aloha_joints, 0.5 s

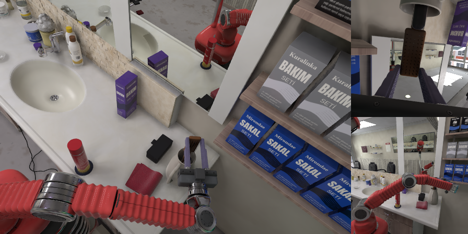R joints 55 51 56 91 95 74, 650 -422 1174, 77 64 4, -64 77 1, 47. Camera 203 -542 1853, 56 28 -78, 62 -77 17
[0.957, 0.887, 0.972, 1.584, 1.662, 1.291, 0.37]

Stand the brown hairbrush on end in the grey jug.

[0.956, 0.943, 1.030, 1.581, 1.668, 1.179, 0.29]
